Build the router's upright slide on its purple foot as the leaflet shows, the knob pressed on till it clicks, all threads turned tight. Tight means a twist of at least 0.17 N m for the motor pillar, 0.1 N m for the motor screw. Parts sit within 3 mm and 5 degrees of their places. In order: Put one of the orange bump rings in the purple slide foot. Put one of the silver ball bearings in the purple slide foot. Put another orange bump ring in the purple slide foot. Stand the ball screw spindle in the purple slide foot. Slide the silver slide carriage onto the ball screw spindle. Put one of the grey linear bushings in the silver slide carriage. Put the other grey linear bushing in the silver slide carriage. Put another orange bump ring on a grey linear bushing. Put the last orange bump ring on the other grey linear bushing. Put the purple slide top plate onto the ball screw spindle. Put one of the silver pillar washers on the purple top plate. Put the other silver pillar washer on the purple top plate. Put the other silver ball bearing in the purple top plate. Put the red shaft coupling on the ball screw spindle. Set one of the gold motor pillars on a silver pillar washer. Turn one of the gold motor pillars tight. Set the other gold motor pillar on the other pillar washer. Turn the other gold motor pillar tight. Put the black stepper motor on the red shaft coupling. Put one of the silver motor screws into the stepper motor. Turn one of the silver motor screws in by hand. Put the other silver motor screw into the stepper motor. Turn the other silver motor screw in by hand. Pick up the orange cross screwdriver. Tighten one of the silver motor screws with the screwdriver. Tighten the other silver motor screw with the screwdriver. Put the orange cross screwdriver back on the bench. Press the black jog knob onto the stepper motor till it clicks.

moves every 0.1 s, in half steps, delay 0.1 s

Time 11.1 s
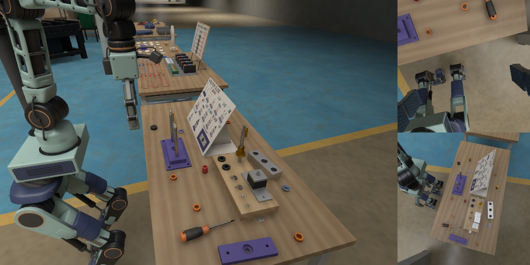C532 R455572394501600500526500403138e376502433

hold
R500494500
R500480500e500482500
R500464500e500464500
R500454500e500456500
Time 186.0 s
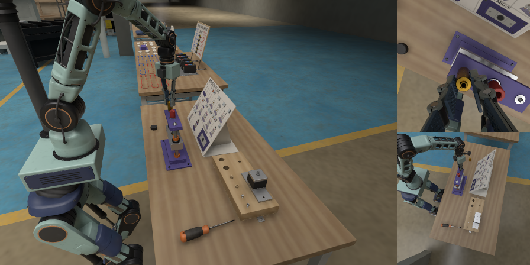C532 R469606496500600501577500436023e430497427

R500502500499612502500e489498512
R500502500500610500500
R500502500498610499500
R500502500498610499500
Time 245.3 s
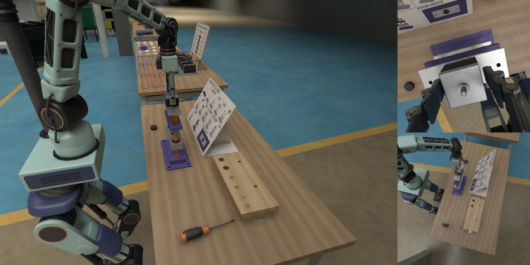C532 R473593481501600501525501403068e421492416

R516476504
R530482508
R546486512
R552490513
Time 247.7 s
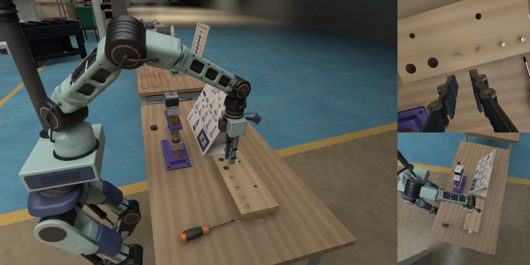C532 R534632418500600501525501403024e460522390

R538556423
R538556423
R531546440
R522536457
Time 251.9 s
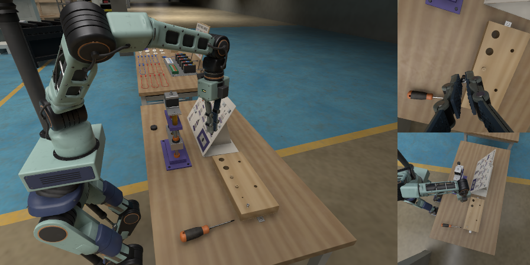C532 R513600429500600500563500577010e445515376

R435482564499410502500e505506496
R433480568499410502500
R428480572501412503500
R425480573501414503500
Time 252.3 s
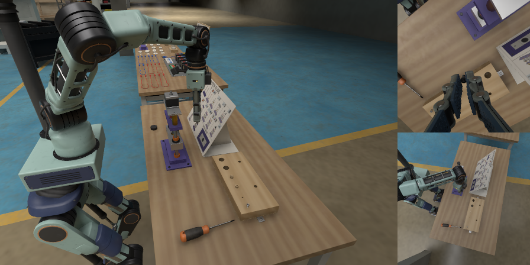C532 R499596443501600499501501600010e445516375

R424482575501422503500
R425484573501430503500
R437490559501448503500
R456496542502466501500
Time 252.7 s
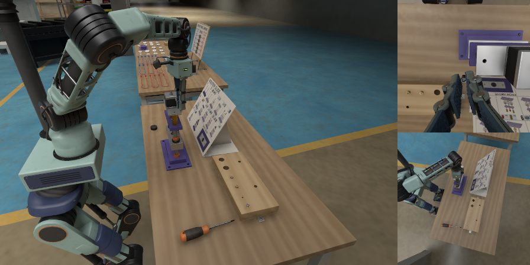C532 R483592459500600500444500583010e449517379

R476500523502484501500
hold
hold
hold
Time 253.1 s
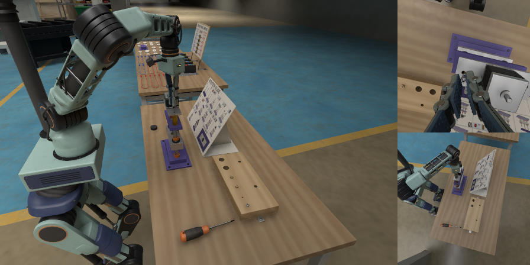C532 R477591465500600500432500573010e451517382

R503516499
R503530499
R502528501e511512497
R500516500
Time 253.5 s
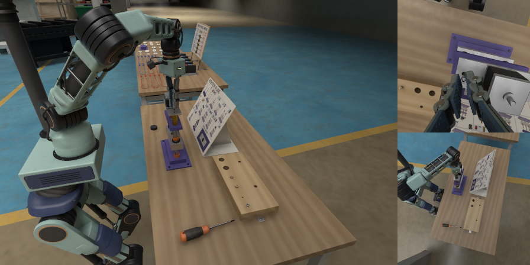C532 R477594465499600500432500574010e452518381

R500508500
hold
hold
hold
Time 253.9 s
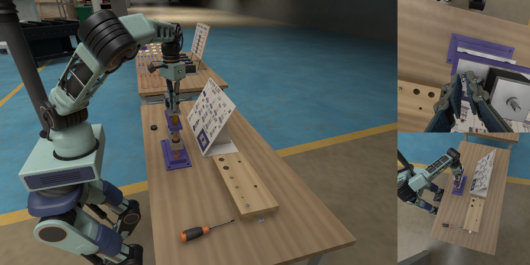C532 R477597465500600500432500574010e453519381

R500510500
R498518499
R500514500
R500506500
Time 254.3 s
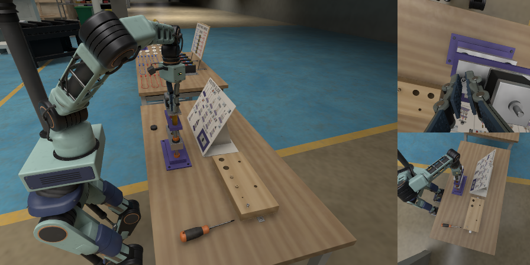C532 R477599465500600500432500574010e453520381

hold
hold
R503502499500546500500
R503502499500592500500
R500502500498612499500
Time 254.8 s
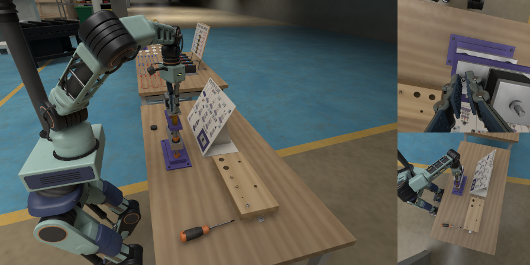C532 R477599465499600500442499581010e452518382

R500502500498612499500
R500502500498612499500
R500502500498610499500
R502502501500610500500e450458541
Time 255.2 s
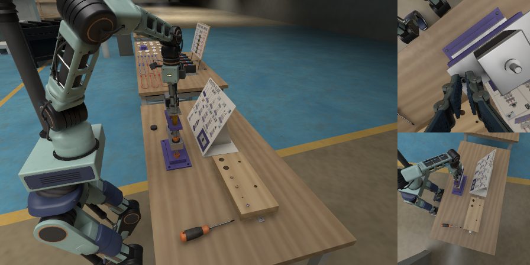C532 R477599465499600500521500598010e441506388

R502502501500612500500
R502502501498612499500
R500502500498610499500
R500502500498612499500e460476544
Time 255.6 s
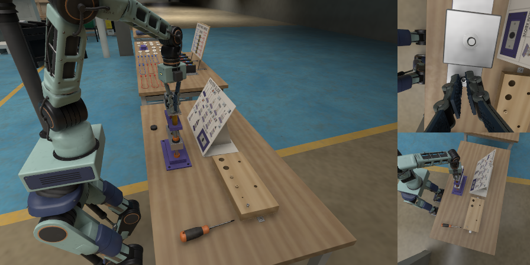C532 R477599465499600501587500550010e430498398

R502502501498612499500
R502502501500610500500
R502502501500610500500
R502502501500612500500
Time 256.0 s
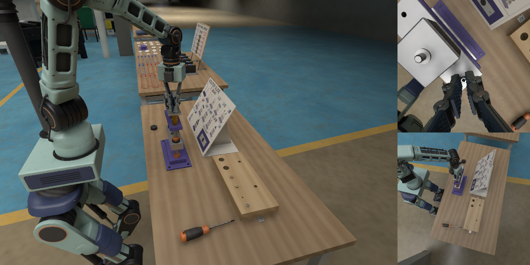C532 R477599465500600501595500470010e421493407

R502502501500612500500
R502502501500612500500
R502502501499610502500e496498511
R502502501499610502500
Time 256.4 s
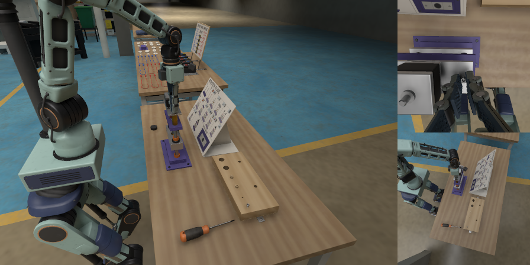C532 R477599465500600501541501409010e417491413

R502502501500610500500
R502502501500612500500
R502502501500612500500
R502502501498610499500
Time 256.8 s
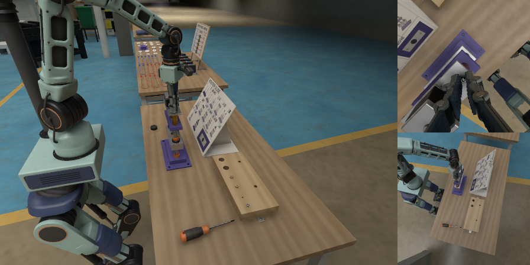C532 R477599465500600501460501408010e415491415

R502502501498610499500
R502502501500612500500
R502502501500604500500e497500501
R502502501500566500500
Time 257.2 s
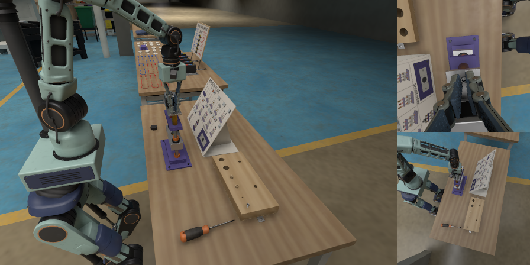C532 R477599465500600501406500467010e414491417

hold
hold
R502502501498500499500
hold
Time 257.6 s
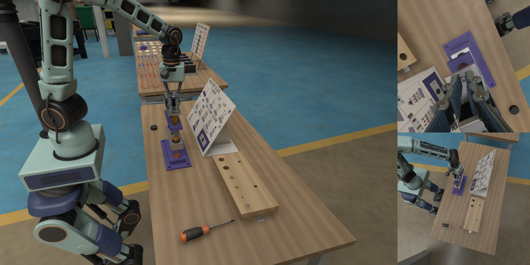C532 R477599465500600501400500496010e414491417

hold
R502502501500496500510
R502502501500488500508
R500500500500452500500
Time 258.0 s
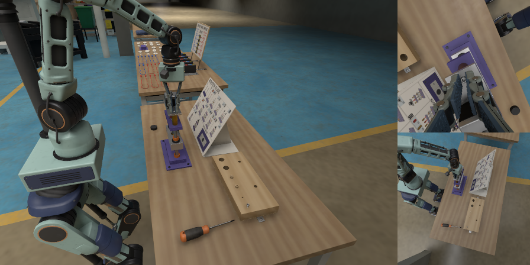C532 R477599465500600500400500496011e414491417

R498500499500410500500
R498498499500390500500
R500500500500388500500
R500500500500388500500e510500487
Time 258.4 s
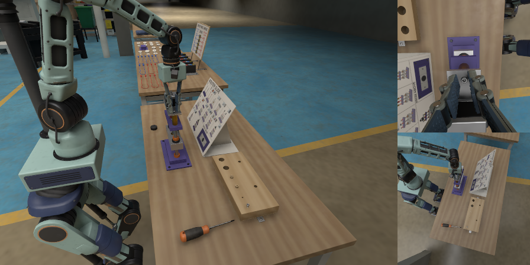C532 R477599465500600500411500454018e414491417

R500500500502390501500
R501500498502388501500
R500500500500388500500
R500500500500390500500
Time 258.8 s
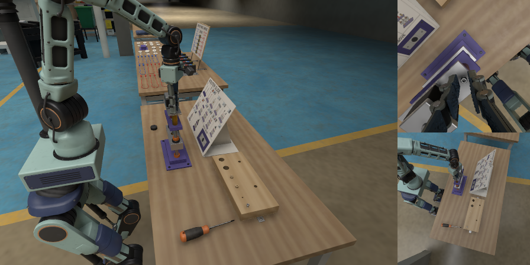C532 R477599465500600501485501401018e416491414

R500500500500390500500e513504484
R500500500500390500500
R500500500500388500500
R500500500500390500500e520508477
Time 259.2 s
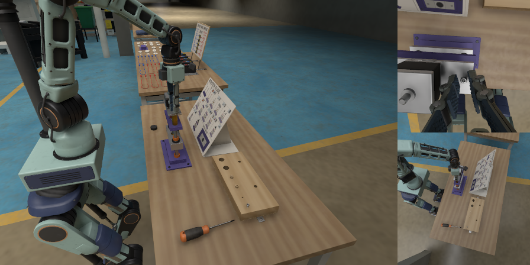C532 R477599465500600501554501416018e418491411

R500502500500390500500
R500500500500388500500
R500500500500390500500e532516463
R500500500500390500500
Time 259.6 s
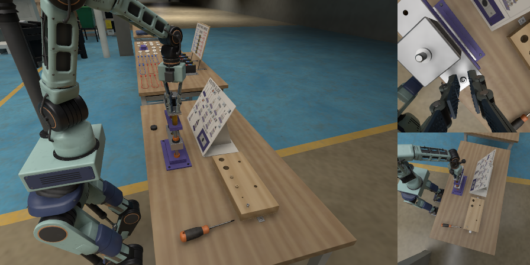C532 R477599465500600500600500494018e423493406

R501500498500390500500
R500500500500388500500e549532449
R500502500500390500500
R500502500500388500500
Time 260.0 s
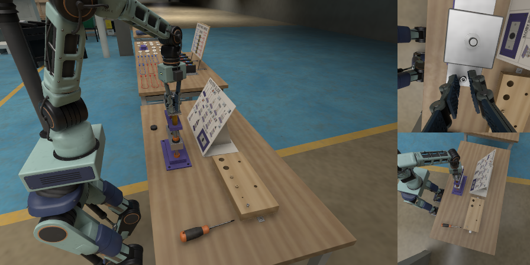C532 R477599465500600500572500569018e432499396

R499500502500390500500
R500500500500390500500
R500502500500388500500
R500504500500390500500
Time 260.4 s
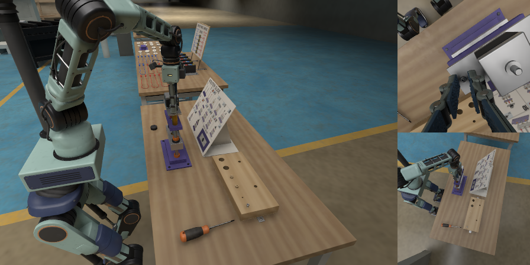C532 R477599465500600500497500600018e443508387

R498504499500398500482
R500502500500436500500
R500500500500482500500
R500500500500542500500
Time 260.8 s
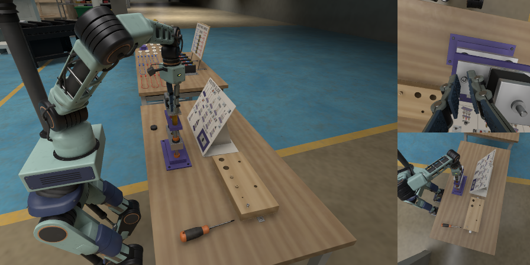C532 R477600465500600501434499575012e452518382

R500500500500588500500
R500500500499608502500
R500500500499612502500
R500498500498612499500e450452536
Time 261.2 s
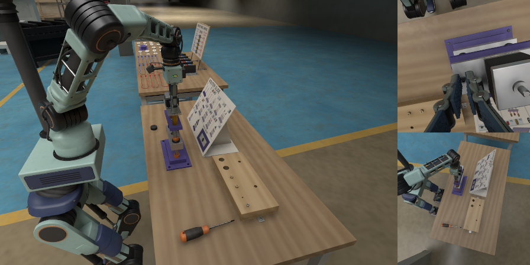C532 R477600465499600501480499598010e445511385

R500498500498612499500
R500498500498610499500
R500498500498610499500
R500498500498610499500
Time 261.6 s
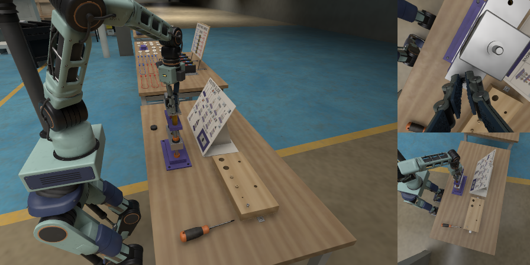C532 R477600465499600501551500586010e434501394

R500498500500610500500
R502498501500610500500
R502498501498610499500e470484538
R502498501498608499500
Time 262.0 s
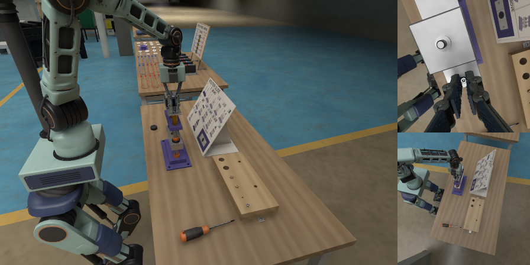C532 R477600465500600501600500509010e424494404

R502498501500610500500
R502498501500610500500
R502498501500612500500
R502498501500610500500
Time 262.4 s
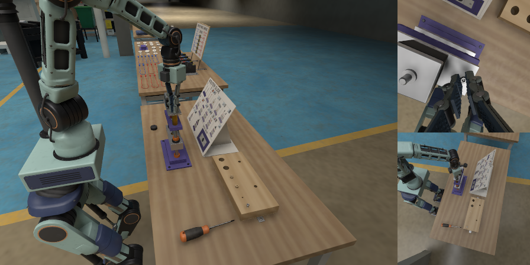C532 R477600465500600501574501433010e419492411

R502498501500610500500
R502498501500612500500
R502498501500612500500
R503498499498610499500e497498505
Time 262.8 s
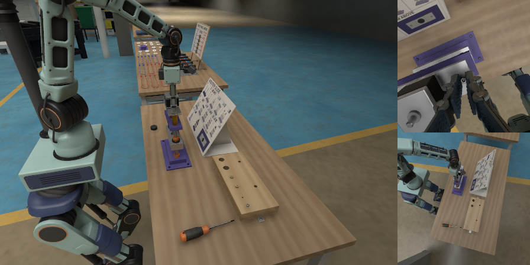C532 R477600465500600501501501400010e416491415

R503498499500612500500
R503498499500612500500
R503498499500610500500
R503498499498612499500
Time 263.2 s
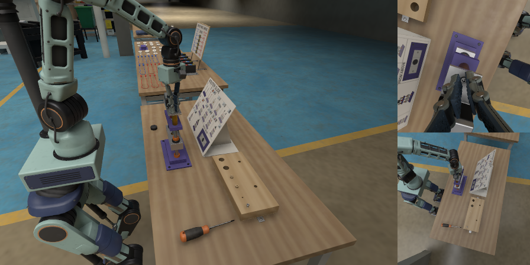C532 R477600465500600501427500432010e415491416

R503498499498604499500
R503498499500566500500
R501498498500524500500
hold
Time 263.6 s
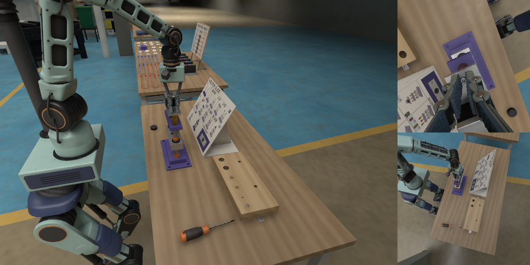C532 R477600465500600501400500495010e414491418

hold
R501498498500498500510
R501498498500490500508
R501496498500452500500
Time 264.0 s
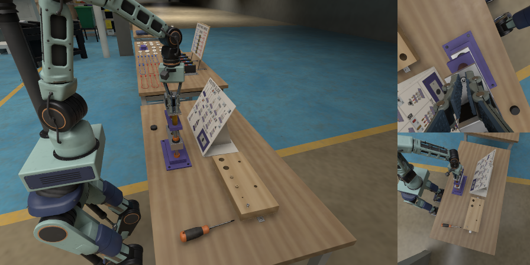C532 R477600465500600501400500496010e414490418

R501496498500410500500
R501494498500390500500e506502490
R501494498500388500500
R500500500500390500500
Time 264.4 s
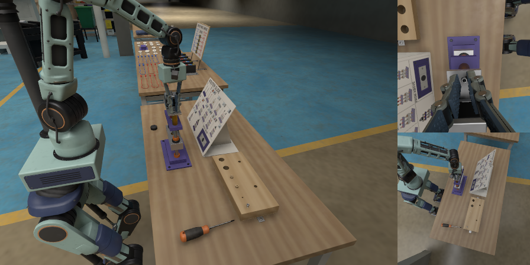C532 R477599465500600501417500444018e414491417

R499502502500390500500
R499502502500388500500
R498500499500390500500e510502485
R498500499500390500500
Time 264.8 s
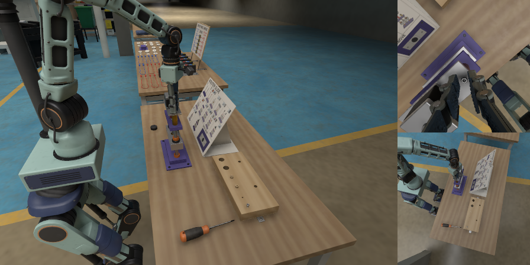C532 R477599465500600501485501401018e415491415

R501500498500390500500
R500500500500388500500
R500500500500390500500
R500500500500390500500e520508477
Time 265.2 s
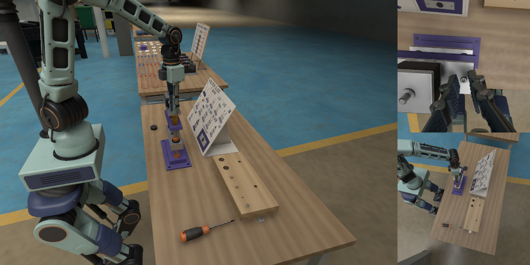C532 R477599465500600501563500422018e417491412

R500500500500388500500
R500500500500388500500
R499500502500388500500e533514466
R500500500500392500500
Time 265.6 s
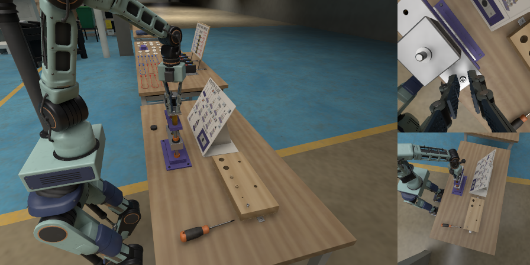C532 R477599465500600501600500494018e422493407

R501500498500390500500
R500500500500390500500
R499500502500388500500e553536449
R500502500500390500500
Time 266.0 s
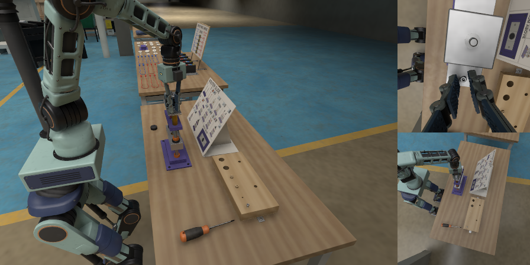C532 R477599465500600501579500561018e430498398

R500502500500390500500
R500502500500390500500
R500502500500390500500
R500502500500390500500
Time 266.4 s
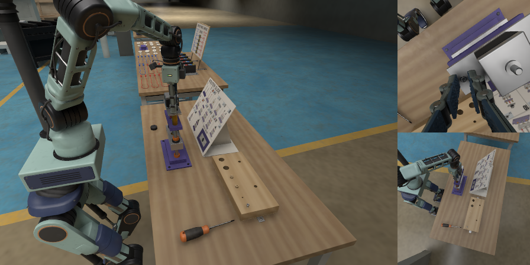C532 R477599465500600500498500600018e442507388

R500502500500396500482
R500502500500434500500
R499500502500484500500
R500500500498542499500
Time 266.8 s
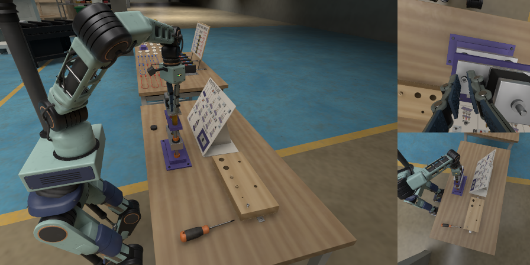C532 R477600465500600501434499575011e451517382

R500500500500588500500
R500500500500610500500
R500500500500610500500
R500500500500610500500
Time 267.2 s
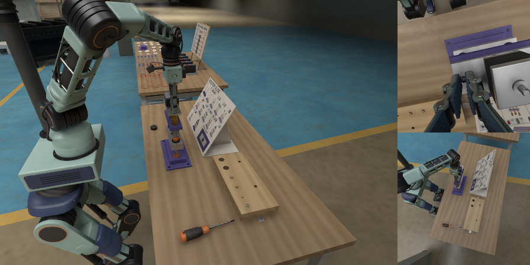C532 R477600465500600501481499598009e444509386

R500500500500610500500
R500500500498612499500
R499500502497610501500e456466546
R499500502500608500500
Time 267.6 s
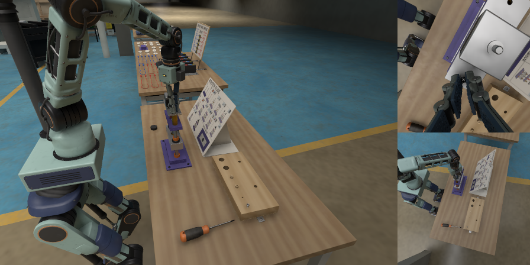C532 R477599465500600501552499586009e432499395

R499500502500610500500
R501500503498612499500
R501500503498610499500
R502500501500610500500
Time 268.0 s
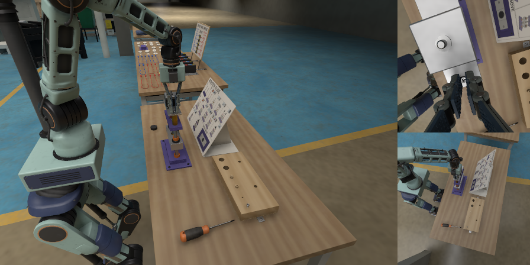C532 R477599465500600500600500510009e423494405

R502500501500612500500e481494522
R502500501500612500500
R502500501500610500500
R502500501500612500500
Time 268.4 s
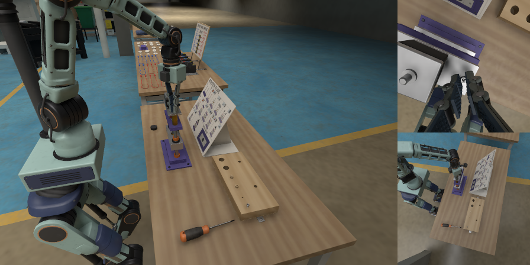C532 R477599465500600501574501433009e418492411

R502500501498610499500
R502500501498610499500
R503500499500610500500
R503500499500610500500
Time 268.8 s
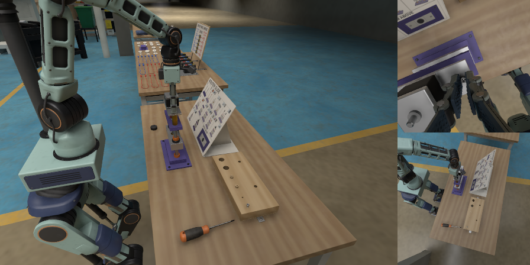C532 R477599465500600500501500400009e416491415

R503500499500612500500e496498503
R503498499498610499500
R503498499498610499500
R503498499498610499500
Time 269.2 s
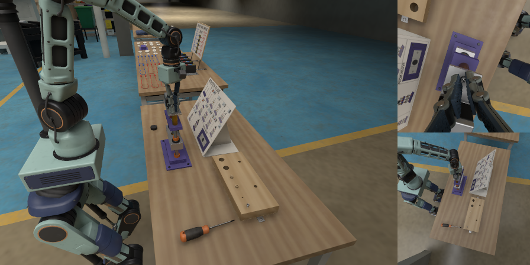C532 R477599465499600501426500432009e415491416

R503498499501604498500
R501498498501564498500
R501498498498524499500
hold
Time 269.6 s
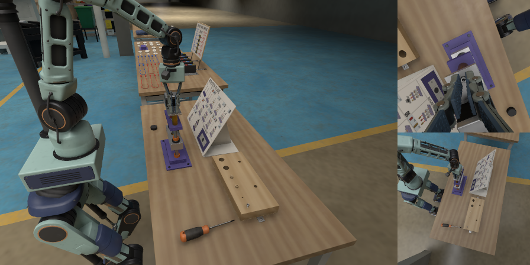C532 R477599465500600501400500494009e414491418

hold
R501498498501498498510
R501498498500490500508
R501498498500452500500
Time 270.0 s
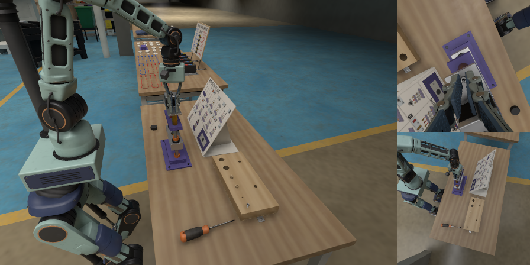C532 R477599465500600501400500496010e414491418

R500502500500412500500
R500502500500392500500e508502490
R500500500500390500500
R500500500500390500500
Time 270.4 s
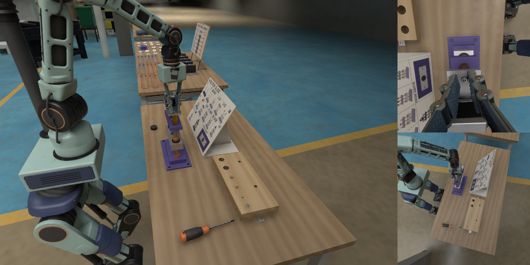C532 R477599465500600500417500445017e414491417

R497500501500390500500
R500502500500392500500
R500500500500390500500e512502486
R500500500500390500500
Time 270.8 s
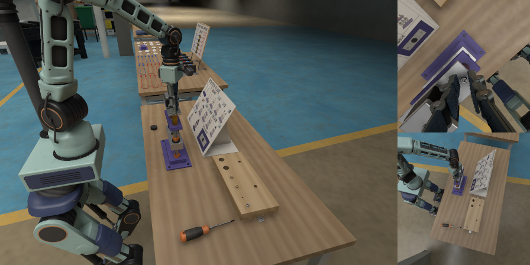C532 R477599465500600500484501401017e415491416

R501500498500390500500
R500500500500390500500
R500500500500390500500
R500500500500392500500e520508477
